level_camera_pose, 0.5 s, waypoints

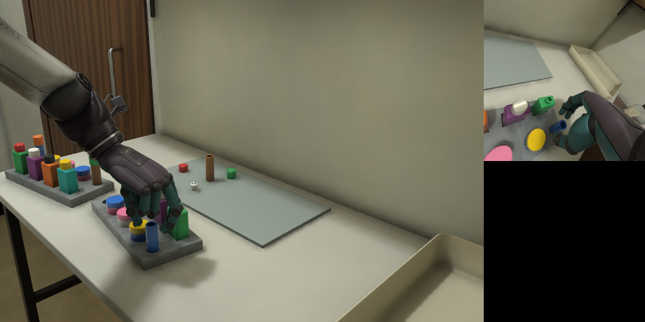R -145 358 634, 1 100 2, 97 -1 -24, 35, tips 16 21 124, 24 71 125, 7 71 125, -10 40 58, -21 39 53. Base. Camera 430, 0 37 93, 100 -1 0
R464589408501600502597499476035t500500500i500500500m500500500r500500500l500500500 B500500500

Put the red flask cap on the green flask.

R466574435501600502599499489036t499500500i499501499m500501500r500501507l500501505
